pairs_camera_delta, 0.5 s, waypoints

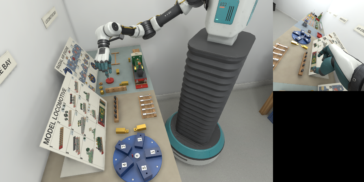R -153 -98 854, 13 87 47, -11 49 -87, 26, tips 15 19 125, 15 75 125, 6 43 75, -10 40 66, -21 39 59. Base. Camera 1553, -8 -73 -67

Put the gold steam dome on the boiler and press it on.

position x=-51 y=-12 z=+39 rotation rx=+8.8 ry=+6.3 rz=+6.7 grip=-1 thumb thumb_x=+1 thumb_y=+0 thumb_z=+0 index index_x=+0 index_y=+0 index_z=+0 middle middle_x=+0 middle_y=+0 middle_z=+0 ring ring_x=+0 ring_y=+0 ring_z=-1 little little_x=+0 little_y=+0 little_z=+0 | base forward=+0 left=+0 turn_left=+0.0
